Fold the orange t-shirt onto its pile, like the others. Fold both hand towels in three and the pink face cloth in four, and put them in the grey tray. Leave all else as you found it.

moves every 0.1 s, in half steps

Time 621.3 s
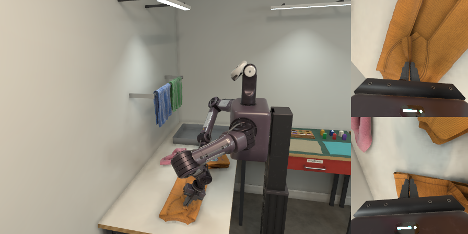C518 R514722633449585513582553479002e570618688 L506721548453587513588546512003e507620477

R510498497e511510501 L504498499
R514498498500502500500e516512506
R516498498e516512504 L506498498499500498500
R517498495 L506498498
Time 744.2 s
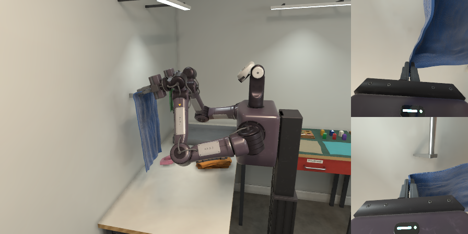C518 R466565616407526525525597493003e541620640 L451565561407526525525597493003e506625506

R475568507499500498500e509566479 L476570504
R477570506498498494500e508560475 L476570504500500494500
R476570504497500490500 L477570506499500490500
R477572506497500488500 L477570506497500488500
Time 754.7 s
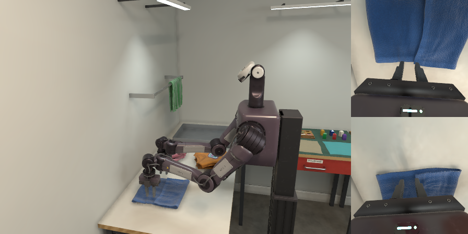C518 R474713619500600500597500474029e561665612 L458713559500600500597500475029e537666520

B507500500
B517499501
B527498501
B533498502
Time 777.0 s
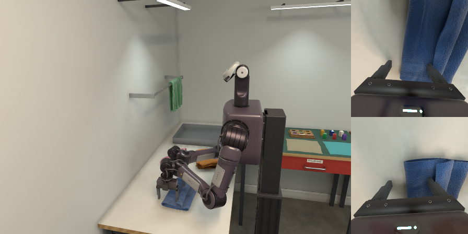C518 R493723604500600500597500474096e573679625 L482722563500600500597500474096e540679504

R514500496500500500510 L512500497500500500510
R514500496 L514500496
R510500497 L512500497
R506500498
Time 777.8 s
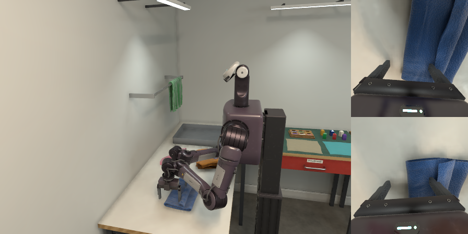C518 R495722603501600500597499474106e574679627 L485721562500600500597500474106e541679502

R508474498499500496500 L506476498499500496500
R512472497498500494461 L510476497498500494462
R517482493498500492500 L514484496498500492500
R519494493498500492460 L518492497497500490466
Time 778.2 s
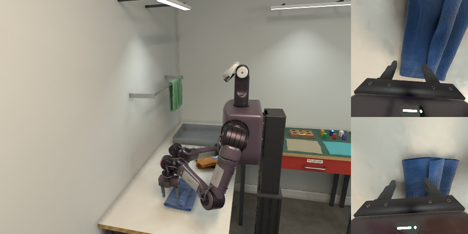C518 R498718602506600499596494474069e573678630 L487717562506600499596494474061e538678500

R523498492498498492471e514504490 L522498496497500490500e512504505
R527500491498500492466e522508482 L526500495498500492474e524508506
R528500490498500492500e526510474 L528500495498500492500e531510508
R525500493498500492480e525510471 L523500494498500492480e535510514
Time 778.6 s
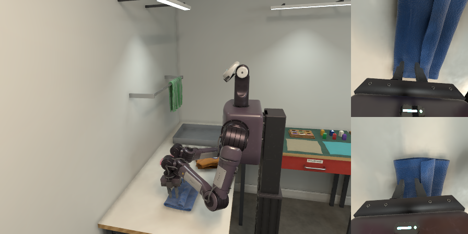C518 R503718601512599497596488475021e577679627 L492718561512599497596487475021e542679501

R517506495498500492500e516506473 L515506496498500492500e527506516
R510510497498500494500e505504480 L510510497498500494500e514504515
R504514499499500496500 L504514499
R502516499 L502516499
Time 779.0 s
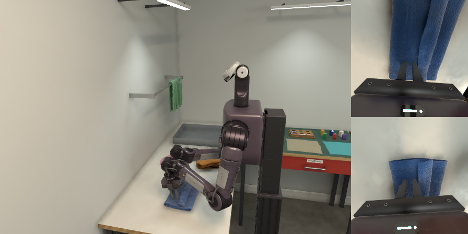C518 R505720600516599496595484475014e580680623 L493720561516599496595484475014e547680503

R502510499 L502510499
L502502499500500500500
hold
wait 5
R502500499 L500500500
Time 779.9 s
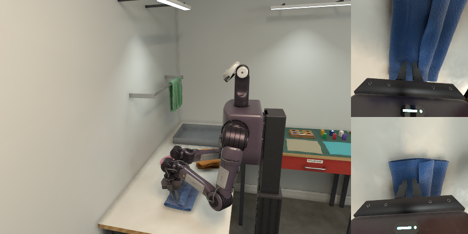C518 R505721600516599496595484475014e580680623 L493721561516599496595484475014e547680503

R502504499 L500502500
R502506499 L502504501
R502508499
R502508499 L502502499
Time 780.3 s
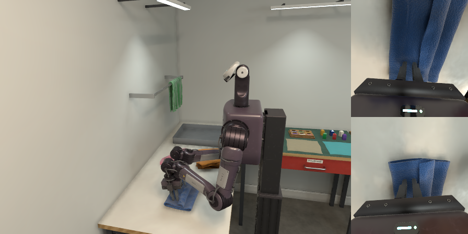C518 R505722600516599496595484475014e581681622 L493722561516599496595484475014e548680504

R502508499
L502504499
hold
R502506499
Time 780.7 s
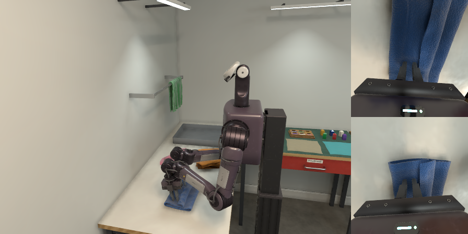C518 R505723600516599496595484475013e581681622 L493722561516599496595484475014e548680504

L502504499
R506506498501500502511 L504504499501500502510
R510506497502500508500 L508502498502500508500
R514506496503500510521 L514502496503500510520
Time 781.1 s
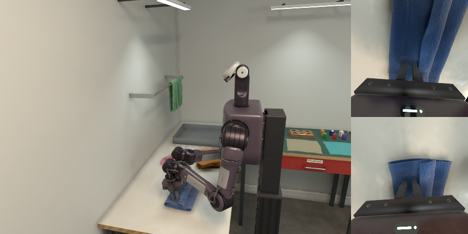C518 R505723600512599497596488475017e582681623 L493722561512599497596488475014e549681503

R517504495502500508500 L517502495502500508500
R515506496502500506521 L515502496502500506527
R512506497501500504500 L511504495502500506500
R510506497501500504511 L509504495501500504511
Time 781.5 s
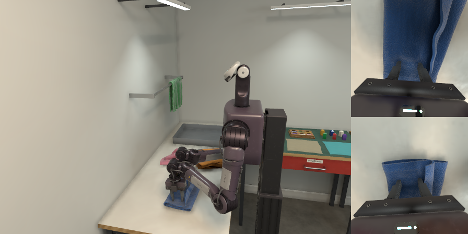C518 R508723599507600498596493474050e587681624 L497723560507600498596493474050e552681499

R515506496501500502500 L512502497501500502500
R516506498501500502511 L514502496501500502510
R516506498 L515504496501500502500
R514506498501500502511 L513502494499500502511
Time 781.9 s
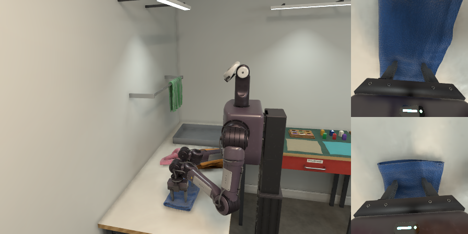C518 R511723598504600499597496474071e590681626 L499723559505600499597495474071e554681496

R515506496 L515502494
R514504498500500500511 L514502496500500500510
R516506498 L514504496
R515506496502500499511 L513502494500500500511
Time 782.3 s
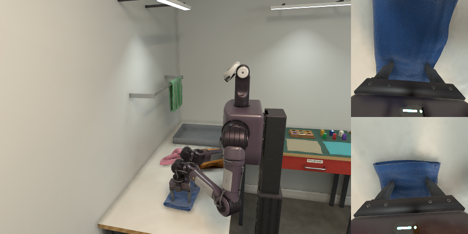C518 R513723598503600499597497474091e593680627 L501723559504600499597496474091e555681494

R517506495 L515502496500500500500
R514506498499500498511 L514504496500500500511
R515506496499500498500 L514504496500500500500
R512506499 L511502495
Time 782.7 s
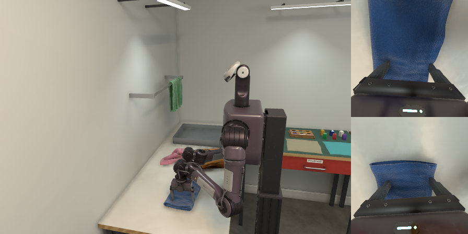C518 R515723597502600500597498474106e594680628 L504722558503600499597497474106e556680492

L507498496
L506496498
hold
hold
hold
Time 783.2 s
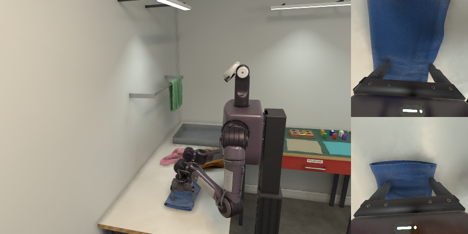C518 R516723597502600499597498474106e595680628 L504722558503600499597497474106e556680491

R508490500500500500494 L503484497501500504494
R513472501501500504490 L505468495502502508490
R523466500503502512490 L513466486504504514490
R535468501504506515490 L523472479505504517460
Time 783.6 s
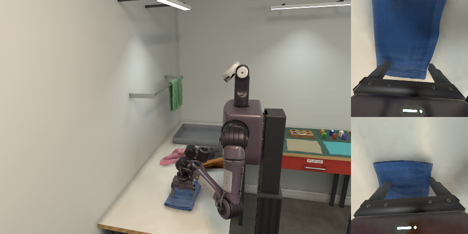C518 R518718597497600501596503473102e597679634 L505717556497600501596503473101e556679486

R549482499504506515460 L533484475505504519460
R555496498506506515460 L538498473505506517460
R549504497505504511460 L535506476503506512460
R537504498502502508460 L528506482502504508460
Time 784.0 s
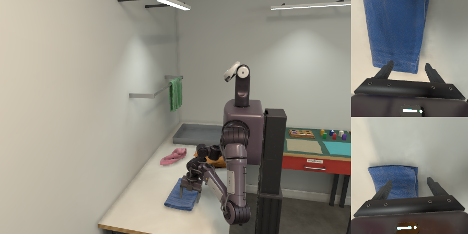C518 R528716597487599505594514470096e604672647 L512715551486599504594515470086e559674471

R521502501501502504460 L516504492501502504460
R506500500501500502461 L505502497500500500473
hold
R502500499
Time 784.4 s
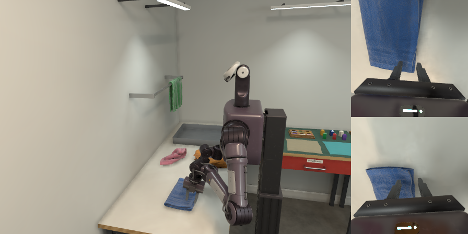C518 R531717597484599505594517469038e606670650 L515716550484599505594517469038e560672469

hold
hold
hold
R497512497 L499512498
R494524493500502500500 L499526496501500502500
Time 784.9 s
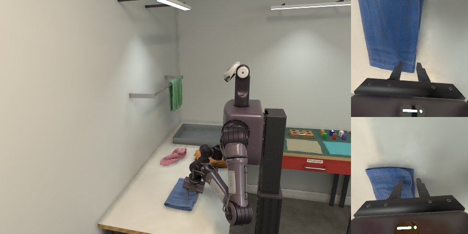C518 R531717597484599505594517469037e606671649 L515716550484599505593517469038e560673469

R494528491 L498532494
R494526491501502502500 L500530494
R497514495 L501518496
hold
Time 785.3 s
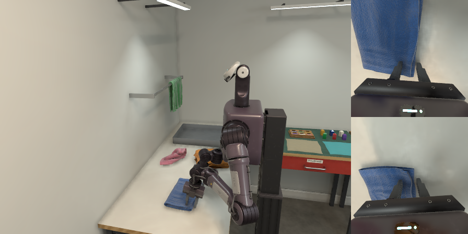C518 R529723596484599506593517468037e606672646 L514723549483598505593518469038e566673471

R502500499
hold
hold
R502502499 L502500499
L502502499
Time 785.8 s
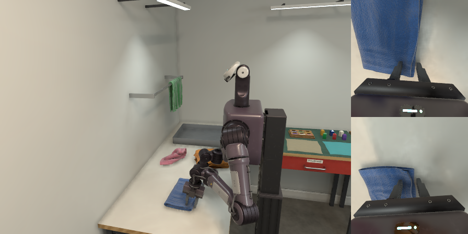C518 R529723596484599506593517468037e606672646 L514723549483598505593518469038e566673470

R502502499
R502502499 L502502499
R502502499
R502502499 L502502499
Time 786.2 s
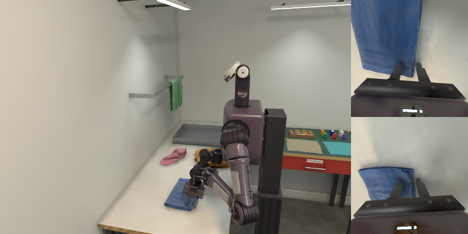C518 R529724596484598506593517468038e607672646 L514724549483598505593518469038e567673471

R502502499
R502504499 L500502500
hold
R502502499500500500495 L502502499502500499495
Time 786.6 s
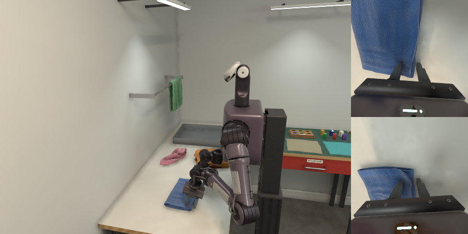C518 R529724596484598506593517468038e607673645 L514724549483598505593518469038e567673471

R500502500 L500502500
R498502501500500500489 L498502501500500500489
R496502501 L496502501
R498502501499498498495 L498502501499500498494
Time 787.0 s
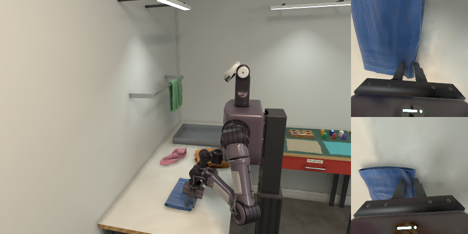C518 R529724596483598506593518468027e607673645 L513724549483598506593518469027e568674472

R498502501 L498502501
R498504501499500498493 L498504501500500500495
R496504501 L496504501
R498504501500500500494 L498502501499500498493
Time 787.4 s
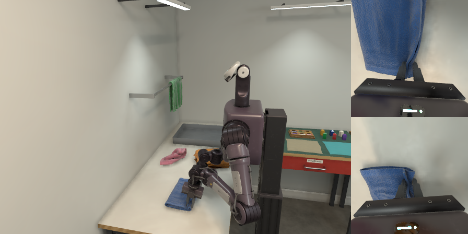C518 R528724596483598505593517468014e607673643 L512724549483598506593518469014e568674473

R496504501 L496502501
R496504501500500500493 L496504501500500500493
R496504501 L496504501
R496504501499500498495 L494504502498498501495
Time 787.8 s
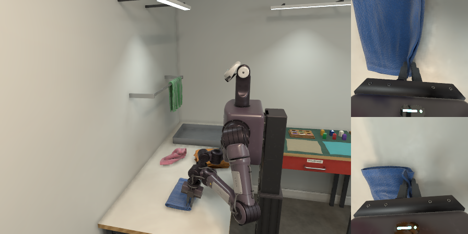C518 R527724596483598505593518468010e607674643 L512723550483598506593518469009e568674473

R494502502501500498495 L492504502498498501495
R495504503502500499495 L494506500500500500500
R497504503500500500500 L496506499
hold
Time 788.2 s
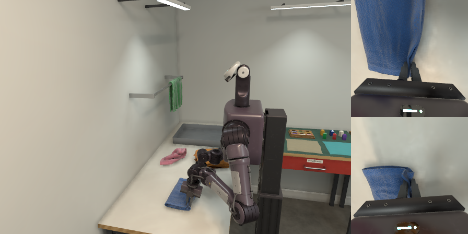C518 R526724596483598505593517468009e607674642 L511723550483598506593518469008e567675474

L499504498
hold
L499504498
hold
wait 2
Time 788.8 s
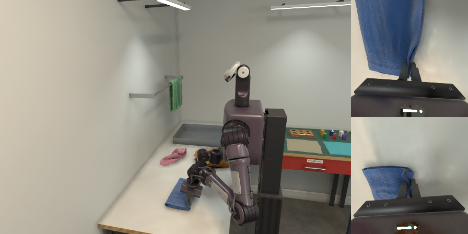C518 R526724597484599505593517468009e607674642 L511723550483598506593518469008e567675474

R495490503502500501500 L496494499
R489476505503498503500 L490480501501498504500
R479462508503496505500 L483466505502498506500
R471452508504496507500 L475454507502496506500
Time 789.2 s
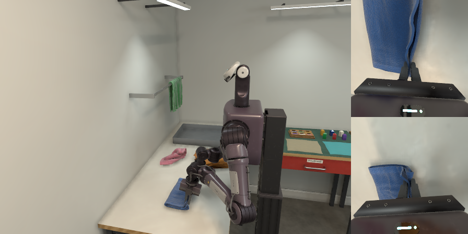C518 R524719598481598507593520470009e603673646 L508719551481598506593520470007e563674473

R466450511502496508500 L471452508502494506500
R462452512502496506500 L470454510502496506500
R460454513501496504500 L468456511501496504500
R460456513501496504500 L468458511501496504500
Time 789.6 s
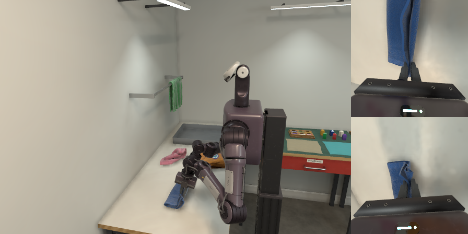C518 R515708600477597507593524473009e597674646 L501708553477597507593524474007e554675474

R468466511501496504500 L473466509
R479476508 L483476507501498502500
R490486503 L494488502
R498494501
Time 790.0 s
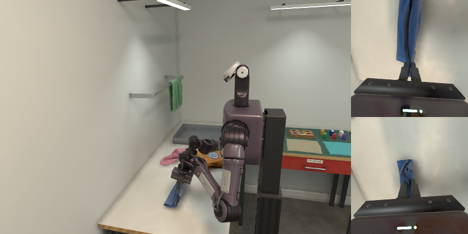C518 R509703602476597507593525475009e593675644 L497703554476597507593525475007e550675477

L502498499
hold
hold
hold
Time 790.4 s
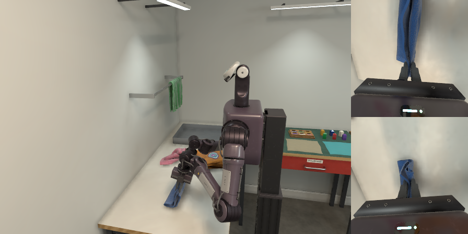C518 R509703602476597507593525475009e593675644 L497703554476597507593525475007e550675477

R502494499e497492503 L501494498e493492498
R502482499e497480503 L501482498e493480498
R502468499e498466501 L502468499e498468501
R502456499e498460501 L502456501e499460502
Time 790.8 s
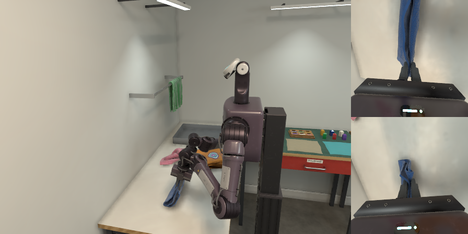C518 R509698602476597507593525475009e592671644 L497698554476597507593525475007e549671476

R502446499e496458501 L502446499e494458502
R502448499e496458501 L502448499e496460501
R502456499e500460500 L502456499e501460502
R502460499e502460499 L502462499e501460502
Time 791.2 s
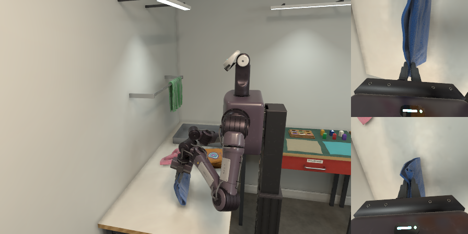C518 R509687602476597507593525475009e592662645 L497687554476597507593525475007e548662476

R502458499e500460500 L502458499e501460502
R502458499e500460500 L502458499e501460502
R502458499e500460500 L502458499e501460502
R502460499e500460500 L502460499e501460502
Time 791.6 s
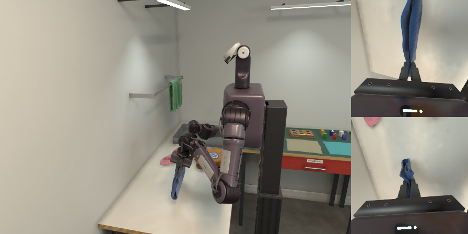C518 R509679602476597507593525475009e592652645 L497679554476597507593525475007e548652476

R502460499e500460500 L502460499e501460502
R500460500e499460498 L502460499e501460502
R500464500e503460497 L502464499e502460501
R502476499e507466496 L502476499e506466500
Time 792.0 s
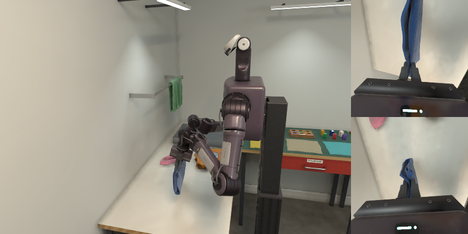C518 R509670602476597507593525475009e592643644 L497670554476597507593525475007e549643476

Le504484501
hold
hold
hold
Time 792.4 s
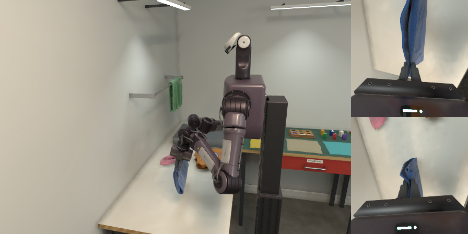C518 R509669602476597507593525475009e593641644 L497670554476597507593525475007e549641476

R502496501
hold
hold
hold
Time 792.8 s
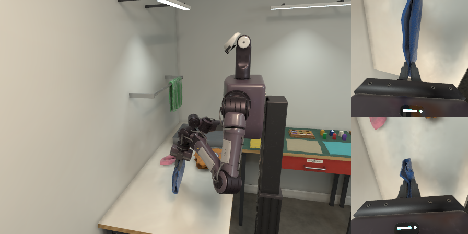C518 R509669602476597507593525475009e593641644 L497670554476597507593525475007e549641476

hold
hold
hold
hold
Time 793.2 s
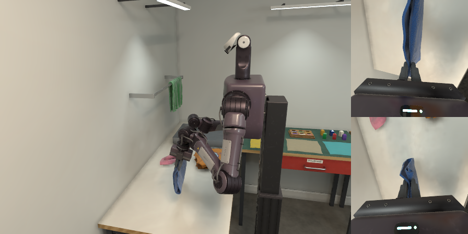C518 R509669602476597507593525475009e593641644 L497670554476597507593525475007e549641476

hold
hold
hold
hold
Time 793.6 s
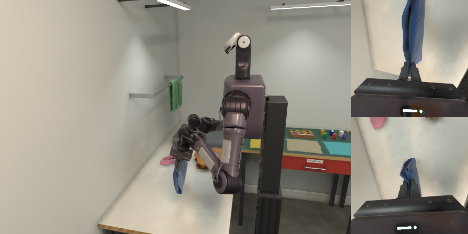C518 R509669602476597507593525475009e593641644 L497670554476597507593525475007e549641476

hold
hold
hold
hold
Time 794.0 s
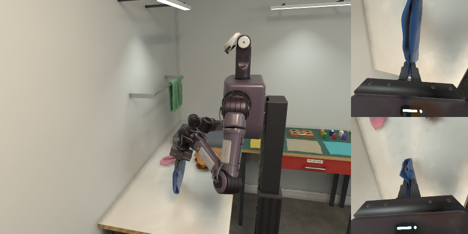C518 R509669602476597507593525475009e593641644 L497670554476597507593525475007e549641476

hold
hold
hold
hold
